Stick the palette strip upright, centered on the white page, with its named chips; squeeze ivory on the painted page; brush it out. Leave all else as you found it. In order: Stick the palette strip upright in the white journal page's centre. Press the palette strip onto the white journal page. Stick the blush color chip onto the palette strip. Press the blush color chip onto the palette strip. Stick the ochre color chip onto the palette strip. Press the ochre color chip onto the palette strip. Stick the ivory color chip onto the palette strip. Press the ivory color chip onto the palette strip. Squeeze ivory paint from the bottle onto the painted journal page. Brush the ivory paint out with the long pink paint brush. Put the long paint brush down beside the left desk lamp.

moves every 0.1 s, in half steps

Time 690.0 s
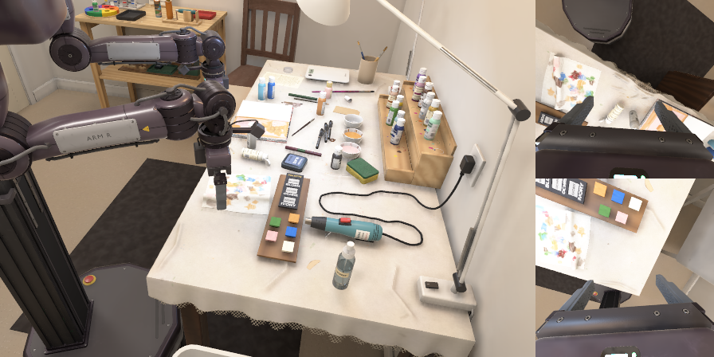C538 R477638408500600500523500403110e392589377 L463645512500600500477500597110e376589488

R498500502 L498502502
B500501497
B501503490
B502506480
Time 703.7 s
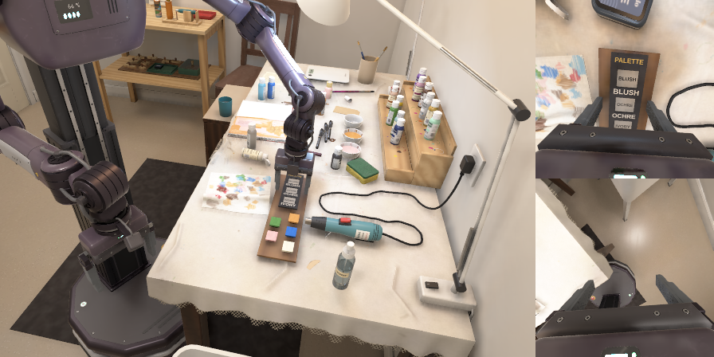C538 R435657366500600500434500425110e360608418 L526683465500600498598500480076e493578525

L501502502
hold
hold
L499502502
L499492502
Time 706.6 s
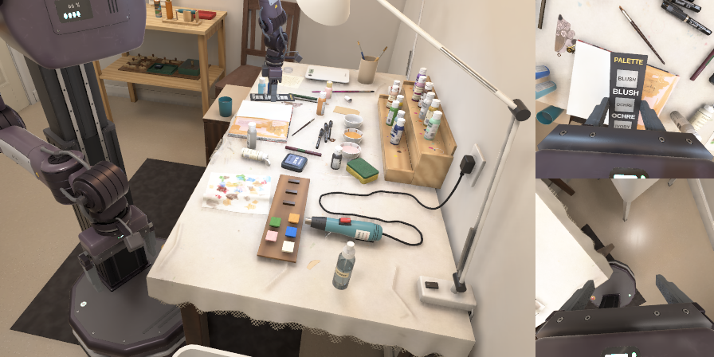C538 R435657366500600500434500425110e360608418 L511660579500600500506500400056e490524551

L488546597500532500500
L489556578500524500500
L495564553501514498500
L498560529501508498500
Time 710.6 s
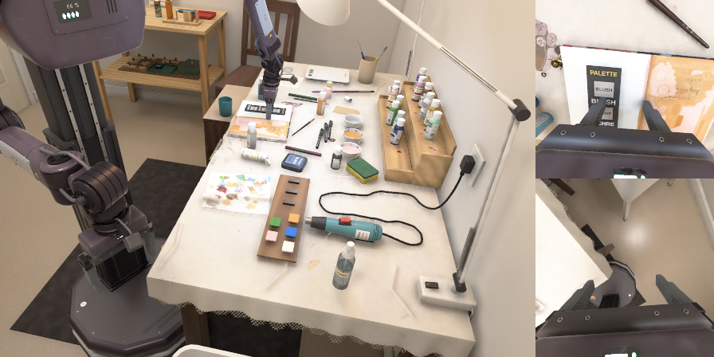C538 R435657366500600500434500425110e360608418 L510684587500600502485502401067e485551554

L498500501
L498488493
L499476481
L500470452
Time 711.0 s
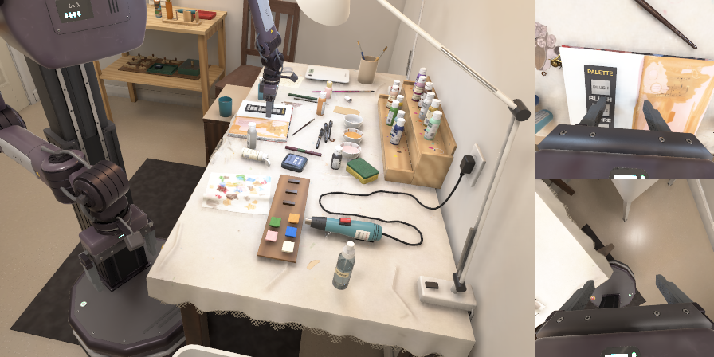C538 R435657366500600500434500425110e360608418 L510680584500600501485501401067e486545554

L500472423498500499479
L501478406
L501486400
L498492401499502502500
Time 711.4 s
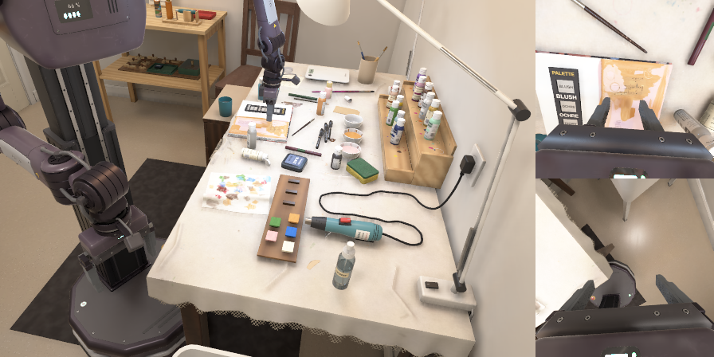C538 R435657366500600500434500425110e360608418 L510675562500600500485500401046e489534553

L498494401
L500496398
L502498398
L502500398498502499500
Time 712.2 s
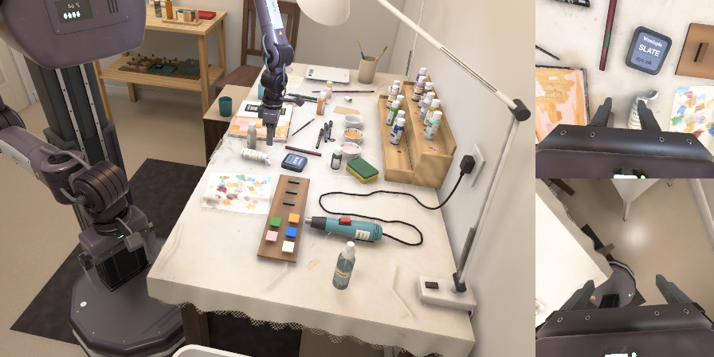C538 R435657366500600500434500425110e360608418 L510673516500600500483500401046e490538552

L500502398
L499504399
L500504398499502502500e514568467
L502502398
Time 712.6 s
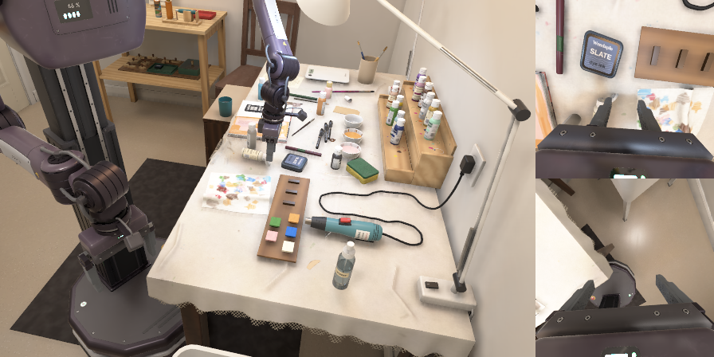C538 R435657366500600500434500425110e360608418 L510673493500600499483499402046e492550548

L502502398498502499500
L499504399
L499504399
L500504398
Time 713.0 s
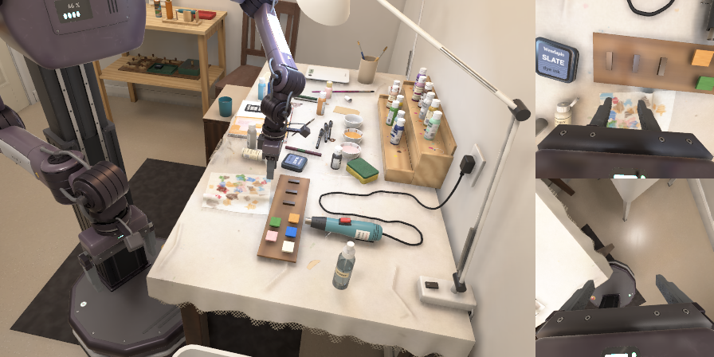C538 R435657366500600500434500425110e360608418 L510673470500600499482499402046e495564537

L500504398
L500504398
L499504399500502500500
L499504399
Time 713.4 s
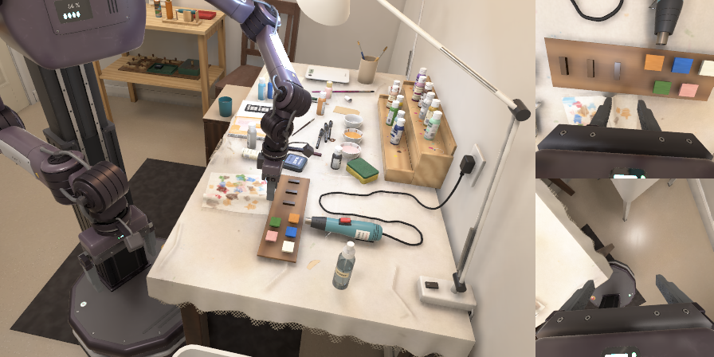C538 R435657366500600500434500425110e360608418 L510673446499600499481499402046e497576520

L499506399
L499508399498500499500
L500508402
L499510414
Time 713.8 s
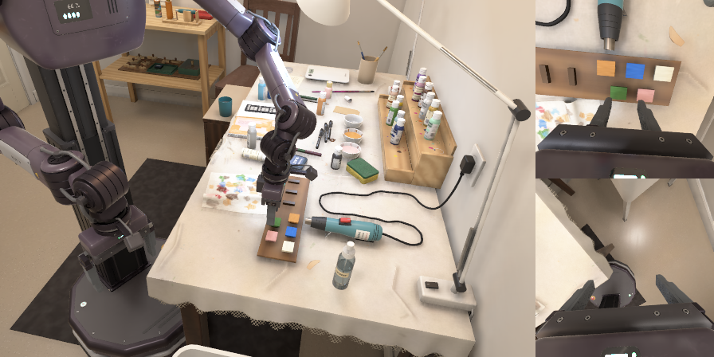C538 R435657366500600500434500425110e360608418 L510675424499600499481498402046e497581499

L497514432
L500516460
L501516484498502499500
L501512498
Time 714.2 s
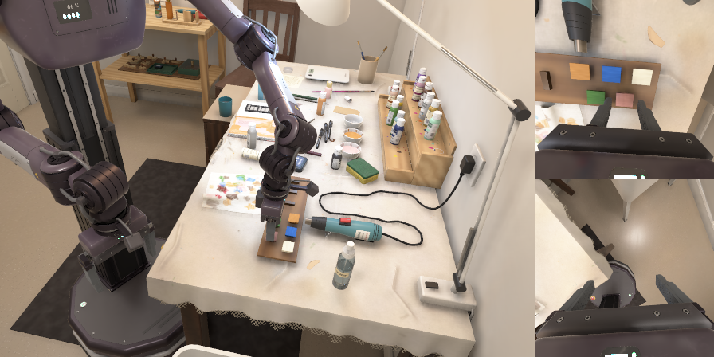C538 R435657366500600500434500425110e360608418 L510678415499600498480498402046e495583487

hold
hold
hold
L497510503500498500500
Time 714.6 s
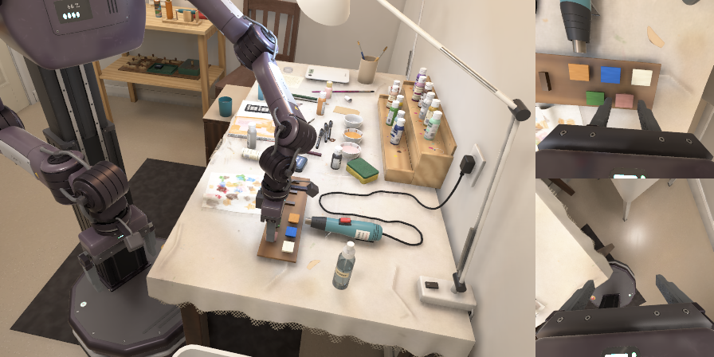C538 R435657366500600500434500425110e360608418 L510678415500600498480498402046e495583487

L497518503
L497520503
L499516504
hold
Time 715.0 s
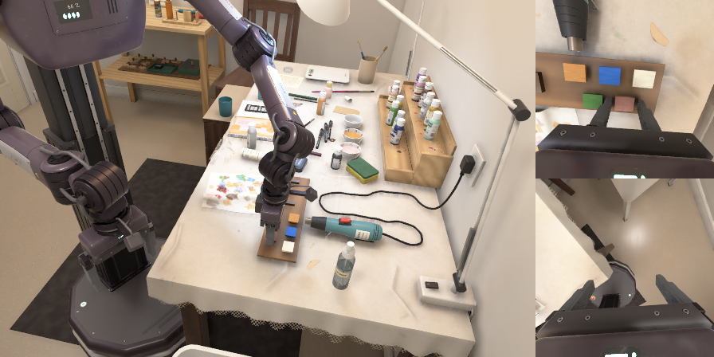C538 R435657366500600500434500425110e360608418 L510682415500600498481498402046e494584486

hold
L499500502498498499483
hold
L499502504500500500500
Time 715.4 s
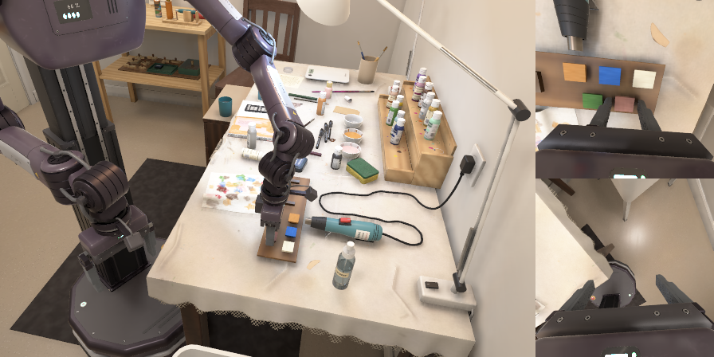C538 R435657366500600500434500425110e360608418 L510682415500600498482498402044e494584486

hold
hold
hold
L499498504
L498486512
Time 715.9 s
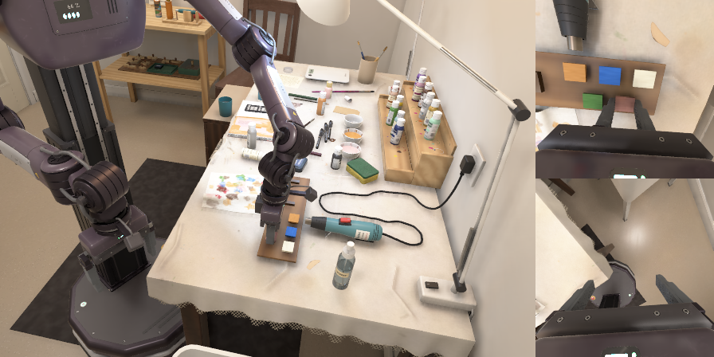C538 R435657366500600500434500425110e360608418 L510682415500600498481498402033e494584486

L500476527
L500476561
L504480591
L505486608
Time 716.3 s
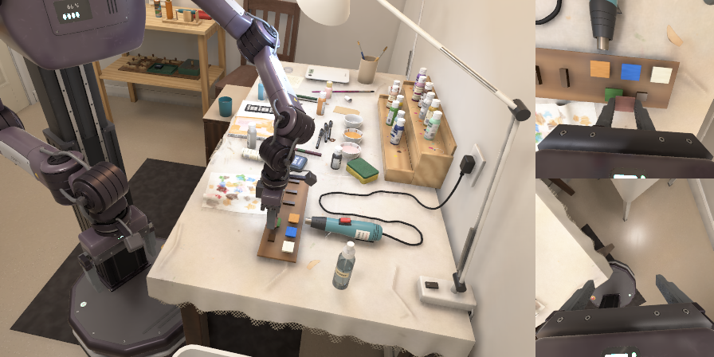C538 R435657366500600501434500425110e360608418 L510677427500600498481498402033e496582500

L504492612500498500500
L504496612
L504498612
L504498612
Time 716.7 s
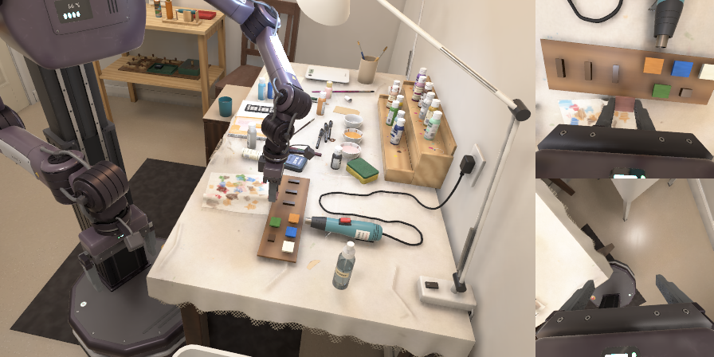C538 R435657366500600500434500425110e360608418 L511675451500600498482498402033e496575521

L503500614
L503500614
L506500612502498501500
L506502612
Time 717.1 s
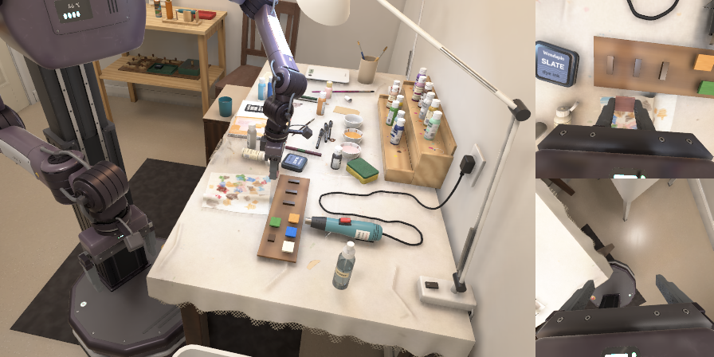C538 R435657366500600500434500425110e360608418 L512674476500600499483499402033e494563538

L503502614
L503502614
L504502612
L504504612
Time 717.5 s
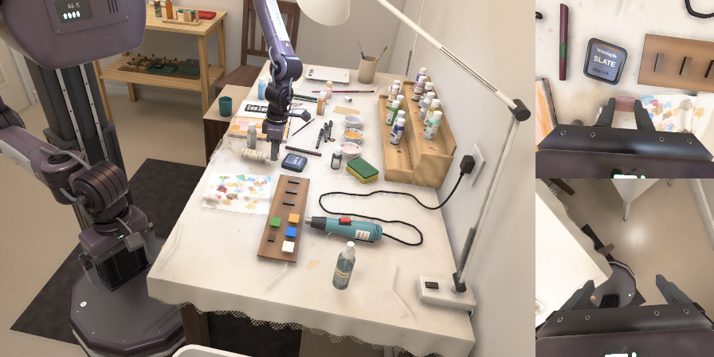C538 R435657366500600500434500425110e360608418 L513674500500600499483499401033e492549548

L503504614500498500500
L503502614
L504502612
L504504612
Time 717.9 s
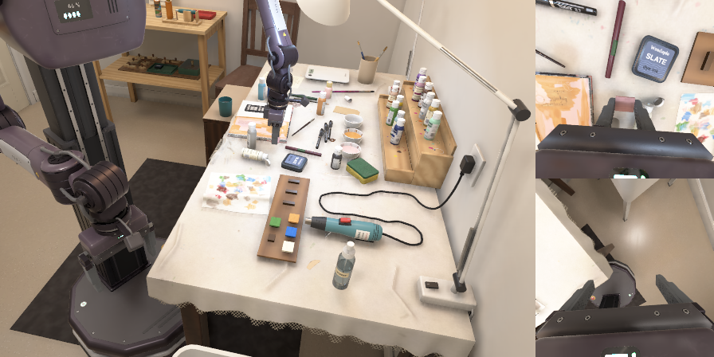C538 R435657366500600500434500425110e360608418 L514674525500600499484499401033e490538552

L503504614
L503504614500498500500
L503504614
L504504612
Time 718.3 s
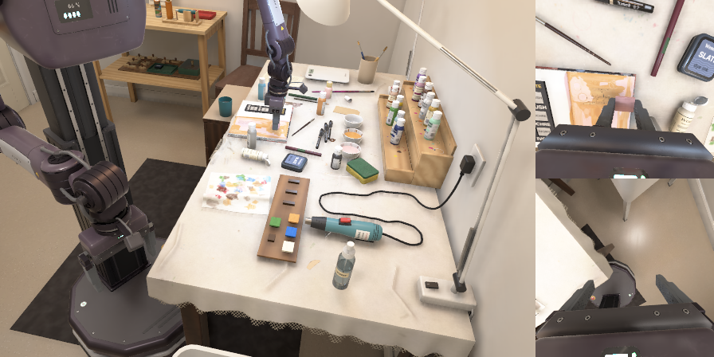C538 R435657366500600500434500425110e360608418 L515675549500600499485499401033e489534553

L506504612
L504506612
L503508614502498499500
L503510614
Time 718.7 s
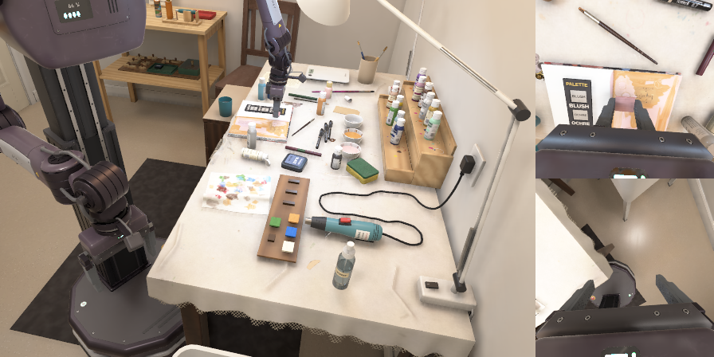C538 R435657366500600500434500425110e360608418 L516675574500600500485500401033e489538553

L504510610
L503516595
L504522576
L503528545
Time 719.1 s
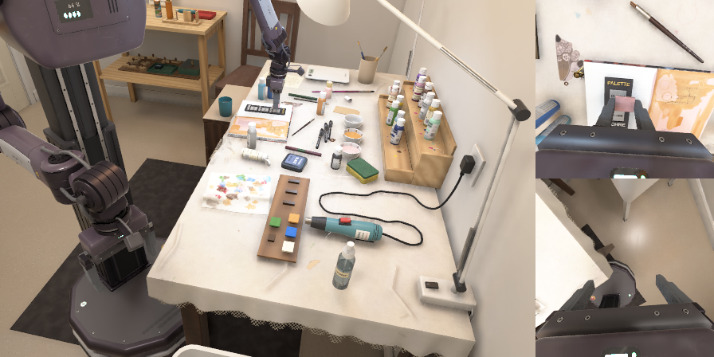C538 R435657366500600500434500425110e360608418 L516678594500600500485500401033e485550554

L503530518
L503520505
hold
L501504502
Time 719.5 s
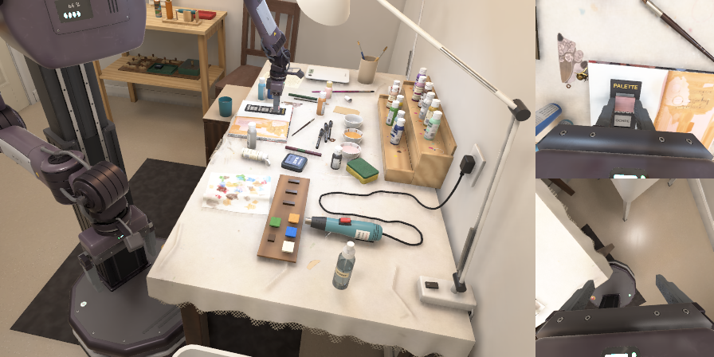C538 R435657366500600500434500425110e360608418 L517681596500600500485500401033e483556553

hold
L501506504
L505508506
L505512504500498500500
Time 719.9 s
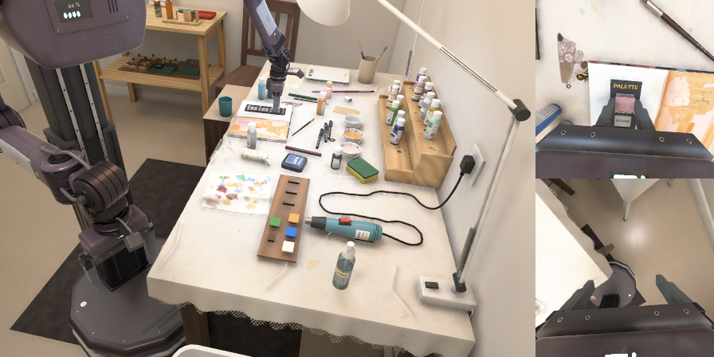C538 R435657366500600500434500425110e360608418 L517681596500600500485501401033e483556553

L503514503
L503512505
L501510504
L501512504
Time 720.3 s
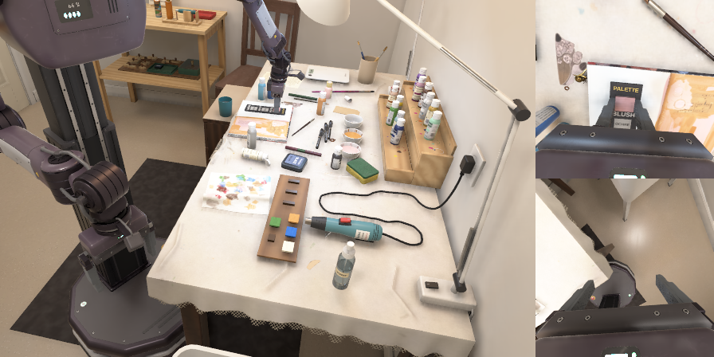C538 R435657366500600500434500425110e360608418 L517683596500600501486501401033e483559553

hold
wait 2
L501506504500500500511
hold
L501504504
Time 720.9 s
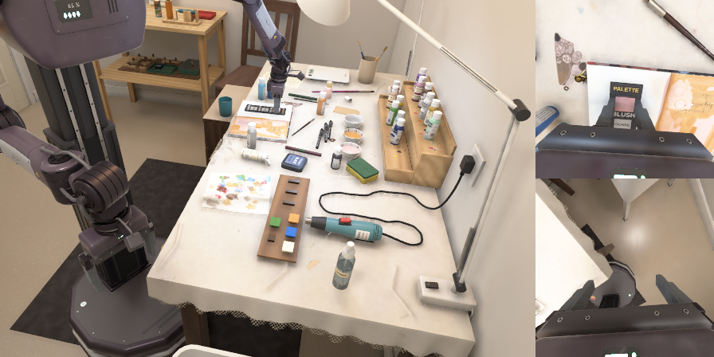C538 R435657366500600500434500425110e360608418 L517683596500600500486500401033e482559553

L501504502
L499496496
L498488487
L494490477
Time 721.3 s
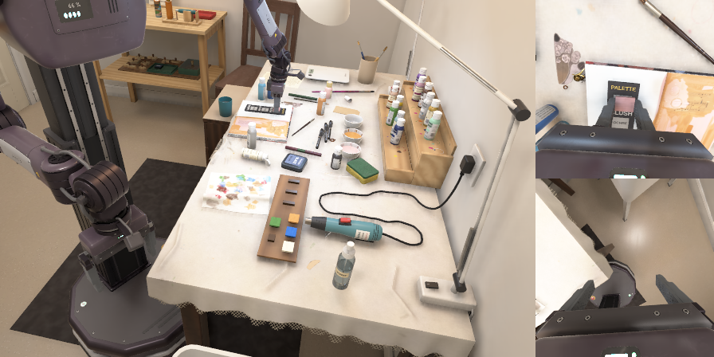C538 R435657366500600500434500425110e360608418 L517682594500600501486501401033e484555553

L492502472
L496510480
L498516491
L501520498
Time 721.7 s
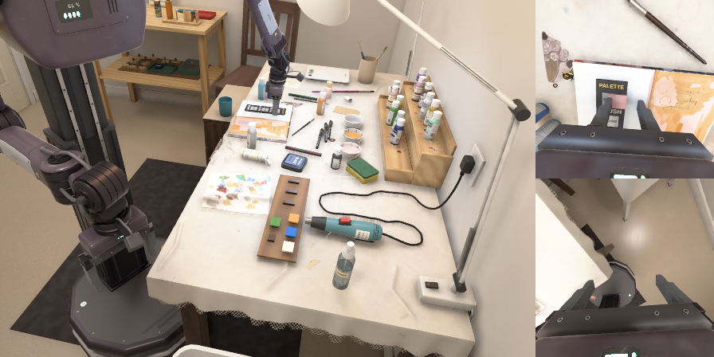C538 R435657366500600500434500425110e360608418 L516682589500600501486501401044e485552553

L499518502
L499520502
hold
hold
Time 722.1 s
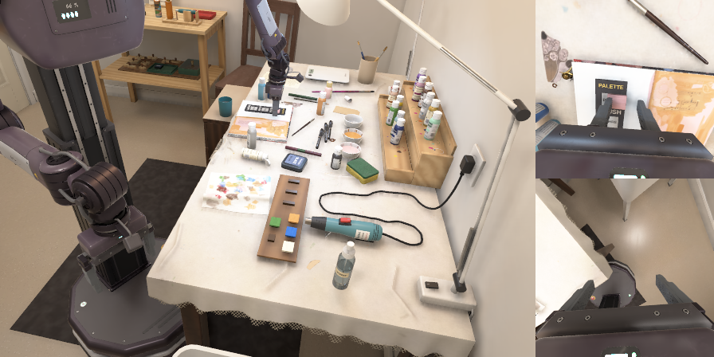C538 R434657365500600501434500425110e360608418 L516682589501600502486502401044e485553553

hold
hold
L499512502
L499506502496500501503
L500494506496502501500
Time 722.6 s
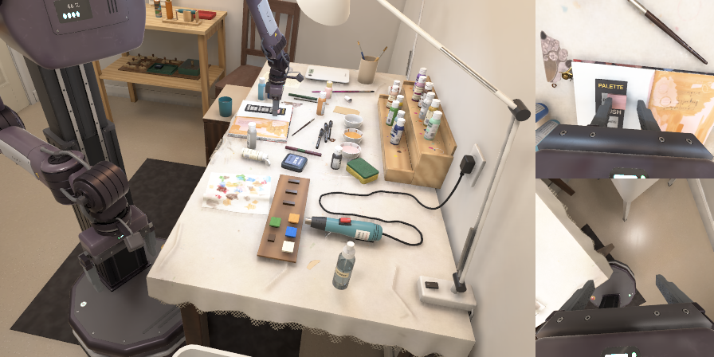C538 R435657366500600500434500425110e360608418 L516682589500600501486501401044e485552553

L503484511498504501500
L503486518
L504496522500502500500
L504504516
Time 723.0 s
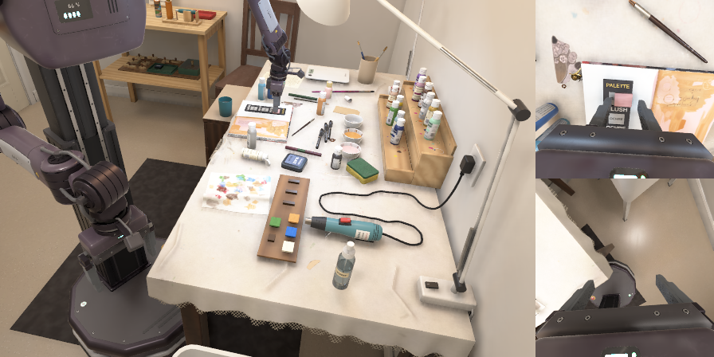C538 R435657366500600500434500425110e360608418 L517679593500600501484501401047e485551554

hold
hold
L501504504
hold
L501512504498498499500
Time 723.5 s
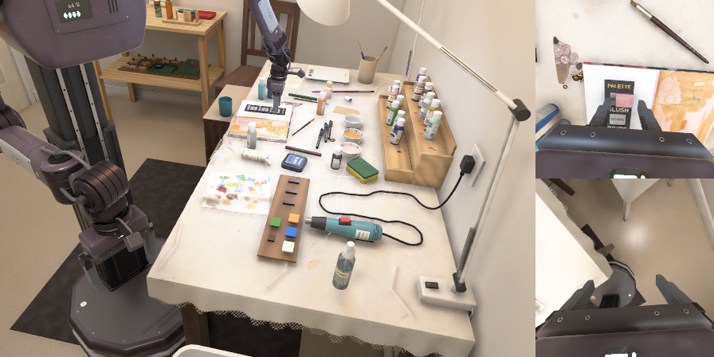C538 R435657366500600500434500425110e360608418 L517680593500600501484501401047e485551554

L501520504
L499522504500498500500
L501518504
hold
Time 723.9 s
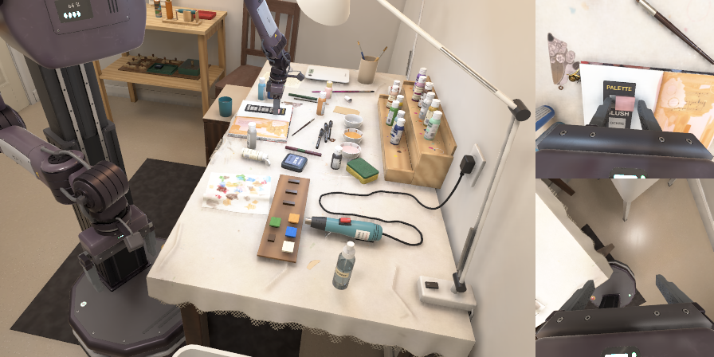C538 R435657366500600500434500425110e360608418 L517683593500600500485500401047e484556553

hold
hold
L501506502500500500482
hold
hold
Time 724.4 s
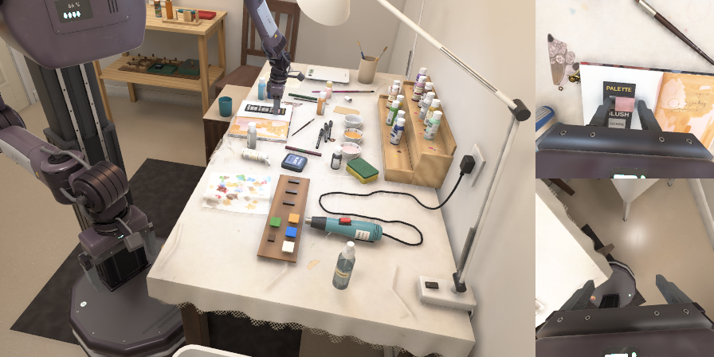C538 R435657366500600500434500425110e360608418 L517683593500600501485501401047e484556553

hold
L499504504
hold
hold
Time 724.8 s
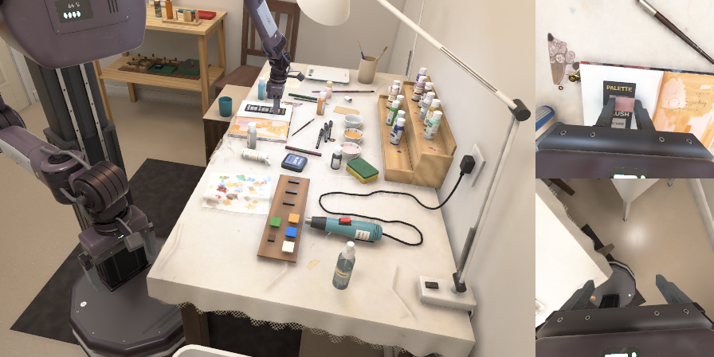C538 R435657366500600500434500425110e360608418 L517683593500600501485501401033e484556553

hold
L500498506
L501488511
L502490515
L499502518498498499500
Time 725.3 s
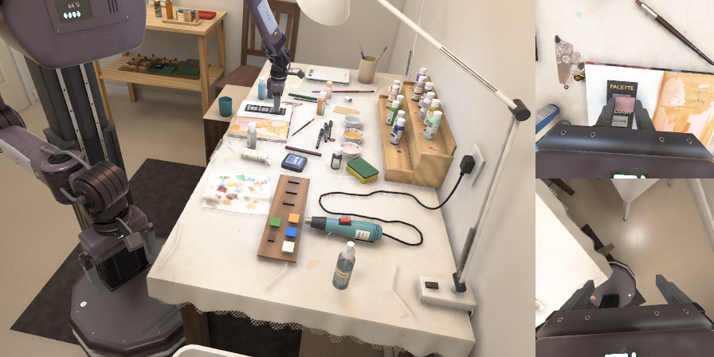C538 R435657366500600500434500425110e360608418 L517680594500600501485501401033e484554554

L497510516
L501508511500500500500
hold
hold
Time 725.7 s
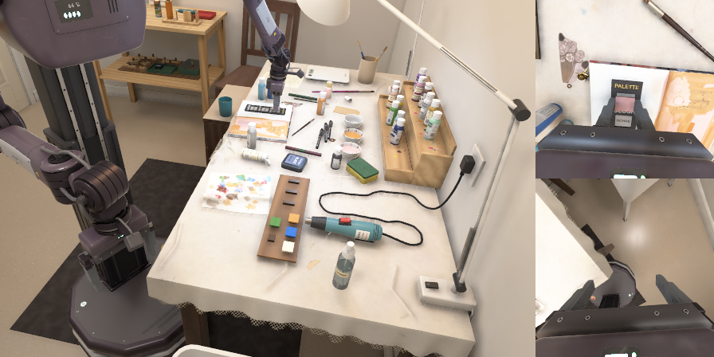C538 R435657366500600500434500425110e360608418 L516681596500600500486500401033e483556553

hold
L501504502
L501506502
L503510503
L503512503
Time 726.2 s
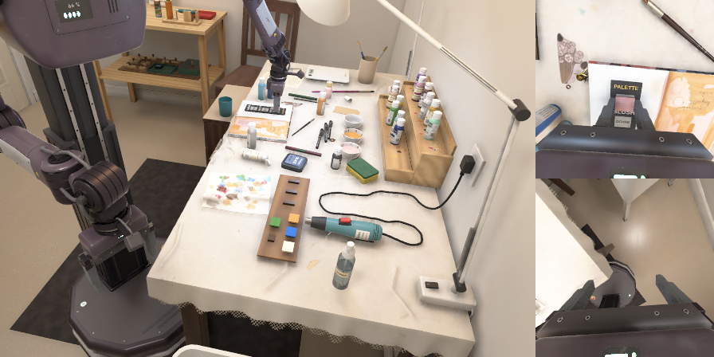C538 R435657366500600500434500425110e360608418 L517682596500600500486500401033e483557553

L501512502
L501512504
L501512504
L501510504
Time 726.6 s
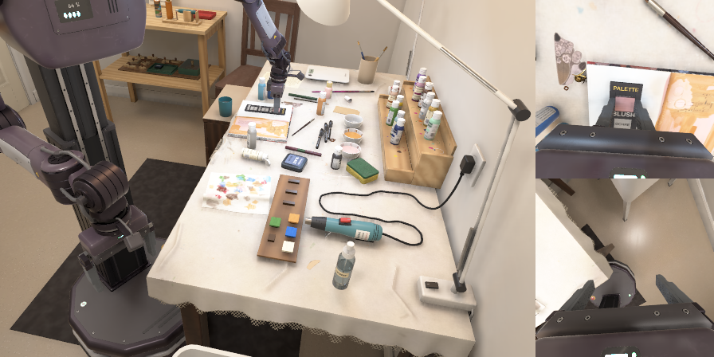C538 R435657366500600500434500425110e360608418 L517683596500600500486500401033e482559553

hold
hold
hold
L501504504500500500511
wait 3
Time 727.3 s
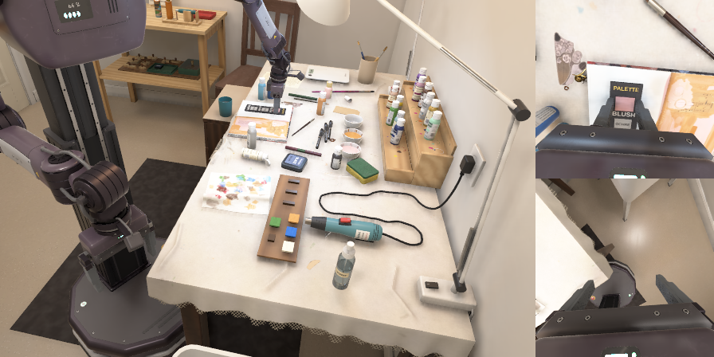C538 R435657366500600500434500425110e360608418 L517683596500600500486500401044e482559553

L501504502
hold
L501502502
L499494496
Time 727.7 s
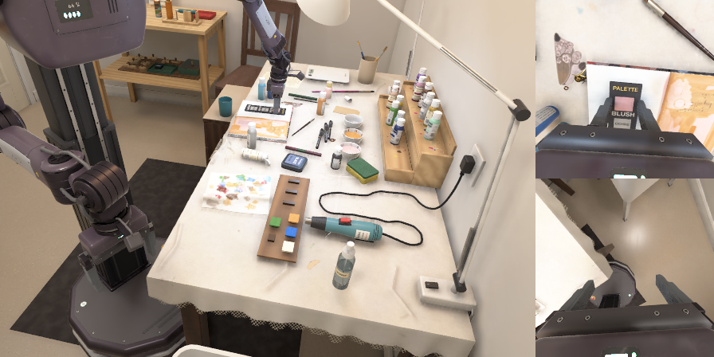C538 R435657366500600500434500425110e360608418 L517683595500600501486501401044e483558553

L498488487
L496492478
L494502473
L496512480
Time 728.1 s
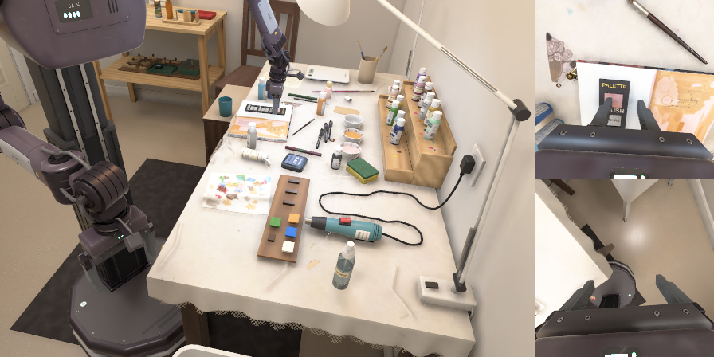C538 R435657366500600500434500425110e360608418 L516681590500600501486501401044e485551554

L498516491
L501518498
L501518502
L501514502
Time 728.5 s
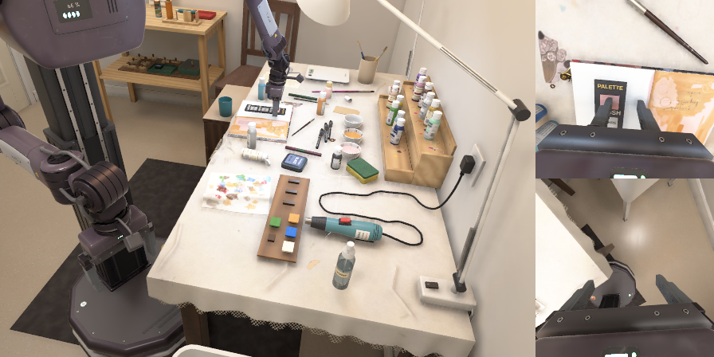C538 R434657366500600500434500425110e360608418 L516683589500600501486501401044e485553553

hold
hold
hold
hold
L501506502
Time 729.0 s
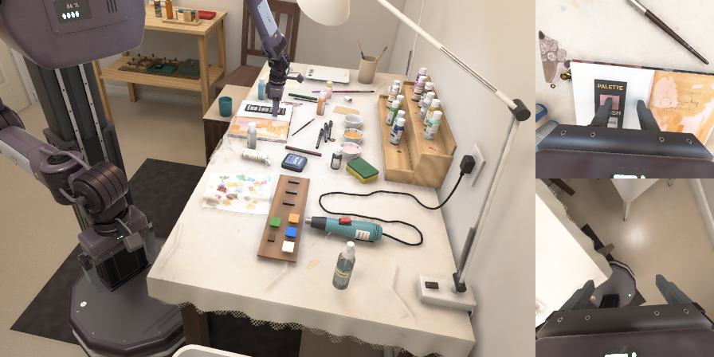C538 R435657366500600500434500425110e360608418 L516683589500600501486501401044e485553553

L500498500
L500486492
L503474478
L504470445
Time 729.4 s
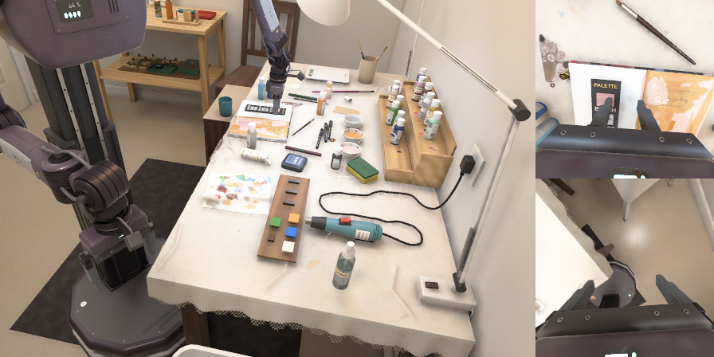C538 R435657366500600500434500425110e360608418 L516679585500600501486501401044e487547554

L505474416
L507482402
L508490398498502501500
L507494395
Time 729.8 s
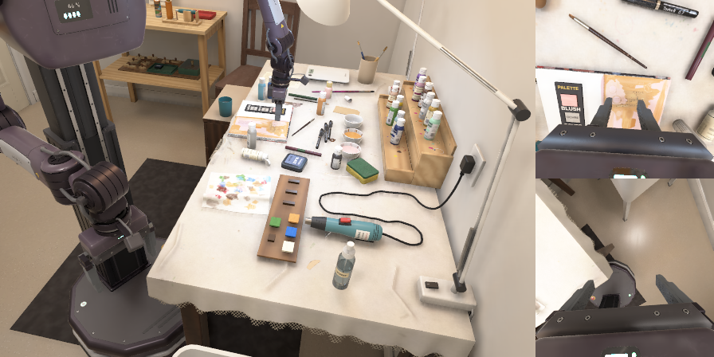C538 R435657366500600500434500425110e360608418 L518674562500600500485500401044e489536553

L507496395
L505498395
L507500395
L507502394498502499500
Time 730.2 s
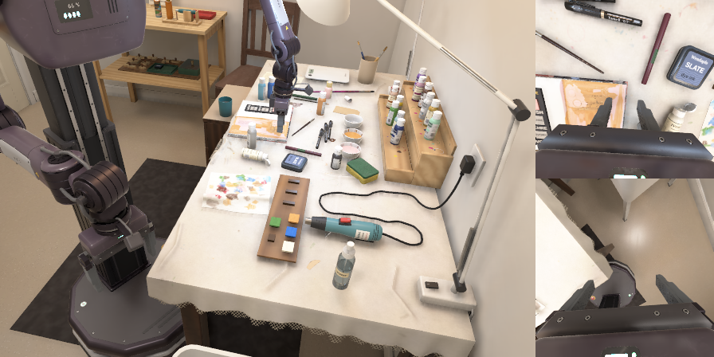C538 R435657366500600500434500425110e360608418 L519673538500600500485500401044e490535552

L507502394
L507502395
L505502395
L505502395499502502500
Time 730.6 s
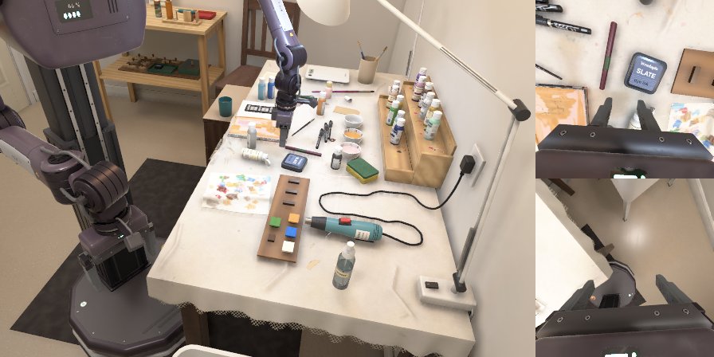C538 R435657366500600500434500425110e360608418 L520673514500600499484499401044e491542551

L507504394
L507504395e515562465
L505504395e518560455
L507502395498502499500
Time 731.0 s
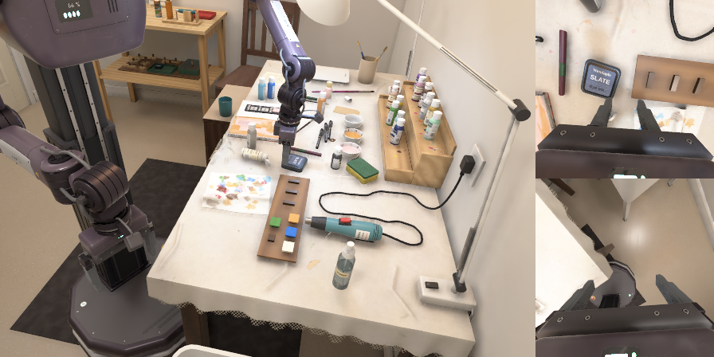C538 R435657366500600500434500425110e360608418 L522673490500600499483499401044e494554544

L507504395
L507504395
L507504394
L505506395
